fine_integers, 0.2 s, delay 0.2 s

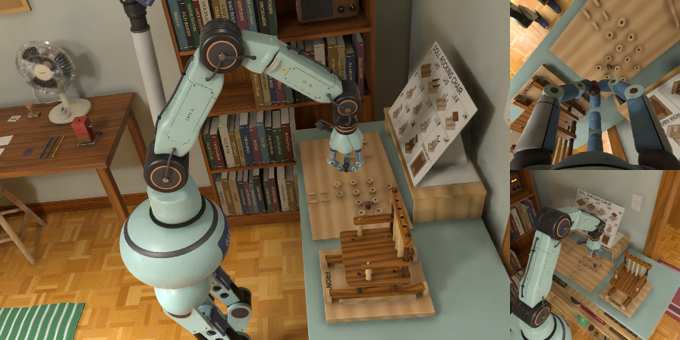R 485 84 231, 0 13 -99, 94 32 4, 12, tips 0 -14 146, 12 7 145, -11 7 146. Base. Camera 379 -1042 1165, -11 77 -63, 99 2 -15
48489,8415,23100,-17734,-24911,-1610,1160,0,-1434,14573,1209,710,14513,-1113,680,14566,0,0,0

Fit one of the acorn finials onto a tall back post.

52063,-2873,26960,-17807,-25280,-944,0,0,342,13555,-866,-558,13127,1062,-628,13078,-5,1,0
